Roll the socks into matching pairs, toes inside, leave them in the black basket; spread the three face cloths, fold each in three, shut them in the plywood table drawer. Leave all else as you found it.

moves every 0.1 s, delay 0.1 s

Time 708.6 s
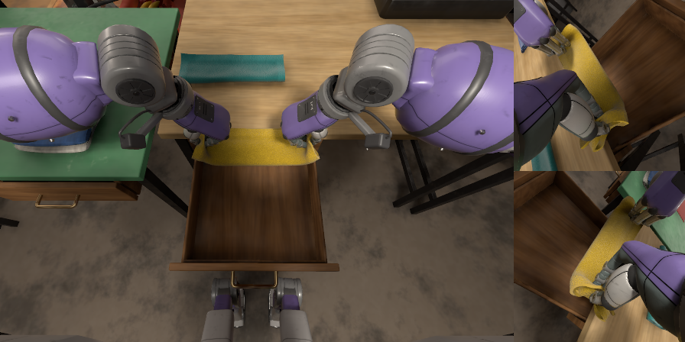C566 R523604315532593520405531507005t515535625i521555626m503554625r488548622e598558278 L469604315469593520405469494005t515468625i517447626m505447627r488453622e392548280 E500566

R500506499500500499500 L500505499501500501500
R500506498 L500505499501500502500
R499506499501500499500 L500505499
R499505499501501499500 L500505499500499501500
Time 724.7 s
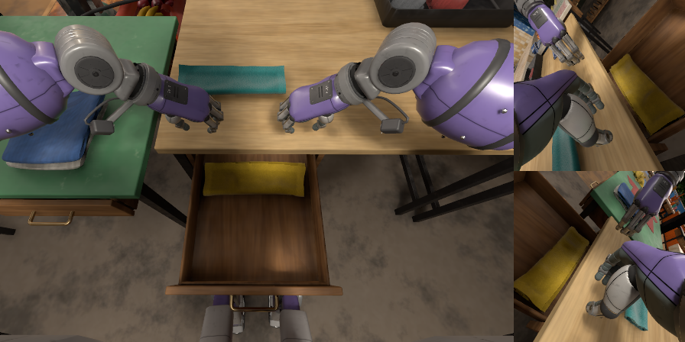C566 R522604327505597523400505501039t515520624i521574625m504574625r487575622e602557274 L463604327495597524400496498039t515480625i521426625m504426625r488425622e385545272 E500566

R495500527500498505500 L488500526499500496500
R495500530499499505500 L486500528500500495500
R495500530499499505500 L486500528500501495500
R494500531500498505500 L485500529499501495500
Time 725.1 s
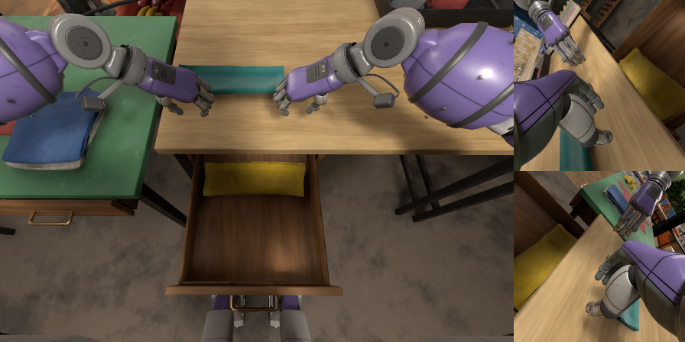C566 R519604340498598522400498498040t515520624i521574625m504574625r487575622e595559280 L457604339503597523400503499039t515480625i521426625m504426625r488425622e387546274 E500566

R494500531500498505500 L486501529499501495500
R495500531499498506500 L485501530500500495500
R495500531499498506500 L485500530500500495500
R495501530500499505500 L486500528499501495500e514502515
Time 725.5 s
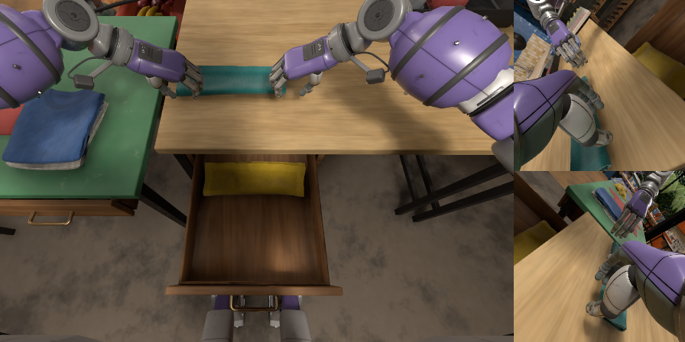C566 R517604352489597521401490496040t515520624i521574625m504574625r487575622e589560285 L452604350510597522401510500039t515480625i521426625m504426625r488425622e390549277 E500566

R495501528500499504500 L487500526499501496500
R496500525499499504500 L488500524500500496500
R496500523499499504500 L489500523500500496500
R496500520500499504500 L491501519500500497500
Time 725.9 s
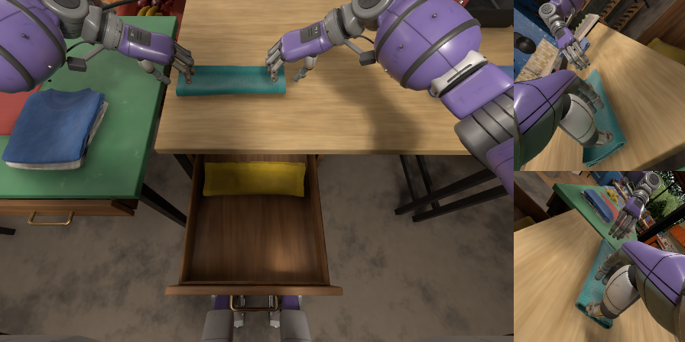C566 R514604363482597519402483494040t515520624i521574625m504574625r487575622e578560292 L446604361517596520402518501039t515480625i521426625m504426625r488425622e397550284 E500566

R497500517500499503500 L492500516500500498500
R498500510 L495501509
hold
L500500500
